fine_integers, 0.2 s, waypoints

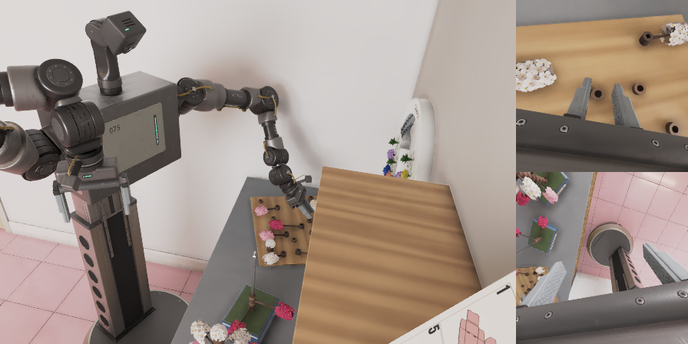R 362 -283 540, 0 0 -100, -60 -80 0, 110. L 451 570 54, 63 22 -75, 33 -94 0, 30. Base. Camera 1014 -626 1086, -48 69 -54, 80 60 5
36207,-28260,53962,29769,-10018,15,11000,45095,56951,5424,-27891,-4778,-10661,2995,0,0,0

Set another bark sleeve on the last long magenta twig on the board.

36217,-28295,53896,29788,-9980,10,11000,45138,56990,2673,-27882,-4773,-10666,2995,29,0,-9
